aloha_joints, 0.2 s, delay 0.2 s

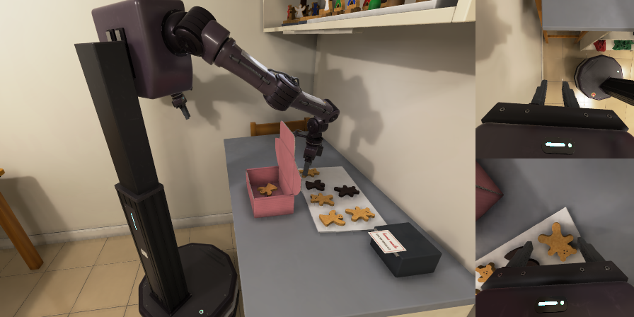R joints 35 42 -41 44 -69 -23 -34, 475 -412 43, -3 12 -99, 97 25 0, 91. L joints 4 63 -15 102 -71 -18 50, 428 336 185, 19 -22 -96, -76 -65 0, 30. Torso joints 916. Base. Camera -454 -804 607, 67 58 -46, 63 -77 -6
[0.064, 1.098, -0.254, 1.781, -1.235, -0.317, 0.865, 0.27, 0.616, 0.731, -0.712, 0.767, -1.199, -0.399, -0.597, 0.83, 0.916, 0.000, 0.000, 0.000]

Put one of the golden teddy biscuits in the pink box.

[0.064, 1.098, -0.254, 1.781, -1.235, -0.317, 0.865, 0.27, 0.633, 0.689, -0.738, 0.673, -1.152, -0.382, -0.663, 0.83, 0.916, 0.000, 0.000, 0.000]
